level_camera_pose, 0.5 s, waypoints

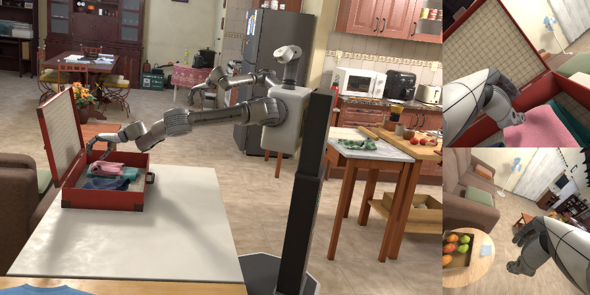R -96 489 2430, -6 100 3, -90 -7 43, 43, tips 14 21 134, 25 80 136, 7 80 136, -11 81 131. L -510 660 1865, -42 91 -4, 90 42 10, 38, tips 14 -23 134, 25 -77 135, 7 -77 135, -11 -78 132. Base. Camera 762, 3 29 96, 99 -11 0
R476622858494600503410493543043t500500500i500500500m500500500r500500500 L373665716458591496590542510038t500500500i500500500m500500500r500500500 B500500500

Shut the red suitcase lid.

R476622858494600503410493543044i500501500r500501500 L381647716463593495592538510046t500504500i500495500m500495500r500495500
